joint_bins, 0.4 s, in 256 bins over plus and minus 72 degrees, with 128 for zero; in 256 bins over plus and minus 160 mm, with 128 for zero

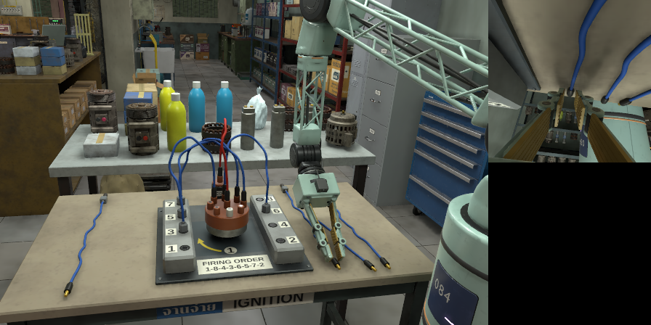R joints 69 66 115 19 55 -1, 247 -326 32, -3 83 -56, -100 -4 0, 24. Torso joints 238. Base. Camera 675 586 655, -17 -92 -35, -99 17 3

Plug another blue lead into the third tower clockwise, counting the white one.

128 128 127 128 129 128 0 128 128 128 128
